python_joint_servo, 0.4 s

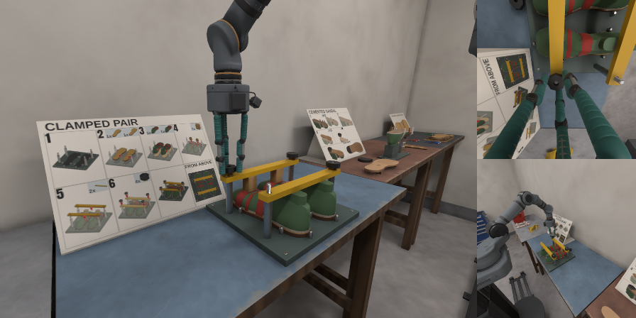R joints -52 37 54 79 -15 55 -133, 589 240 147, 0 0 -100, -73 -68 0, 36. Torso joints 837. Base. Camera 147 557 311, 76 -60 -26, -62 -79 0
arm.servo_j([-0.915, 0.654, 0.942, 1.377, -0.255, 0.959, -2.314])
arm.gripper.move(0.036)
torso.move(0.837)
base.move(0.000, 0.000, 0.000)

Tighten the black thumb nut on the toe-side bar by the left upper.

arm.servo_j([-0.915, 0.654, 0.943, 1.375, -0.254, 0.958, -2.314])
arm.gripper.move(0.028)
